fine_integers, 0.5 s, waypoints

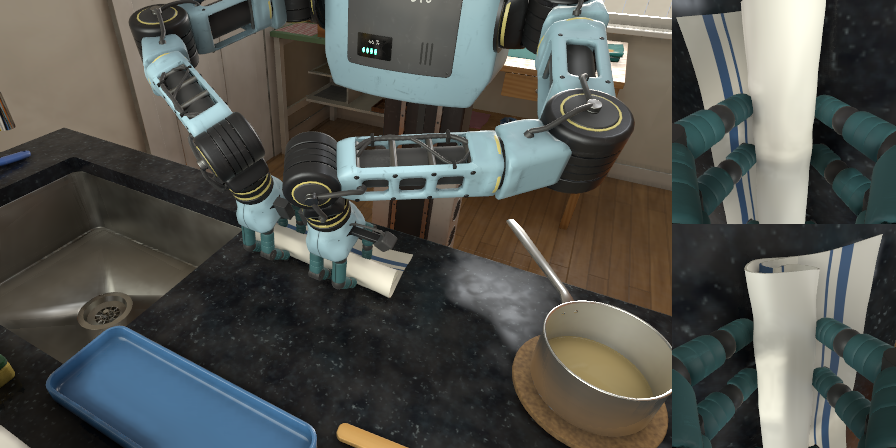R 398 -68 30, -41 2 -91, -91 5 41, 34, tips 19 -24 131, 19 26 131, -19 26 131, -19 -24 131. L 405 57 31, -40 2 -92, 92 -4 -40, 34, tips 18 24 131, 19 -26 131, -19 -25 131, -19 24 131. Base. Camera 881 293 485, -71 -39 -58, -48 88 1
39839,-6791,3004,19418,-20421,-4316,3403,1858,-2440,13067,1857,2584,13123,-1857,2599,13129,-1857,-2441,13062,40486,5667,3069,-20348,-19442,4033,3400,1836,2439,13065,1857,-2581,13130,-1857,-2511,13084,-1857,2432,13092,0,0,0

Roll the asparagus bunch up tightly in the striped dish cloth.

39132,-6811,3404,22621,-23816,2843,1914,1859,-1724,12911,1857,1321,12862,-1857,1334,12860,-1857,-1415,12814,39819,5729,3459,-23787,-22771,-2729,1907,1837,1805,12907,1857,-1417,12844,-1857,-1410,12813,-1857,1408,12824,5,5,2
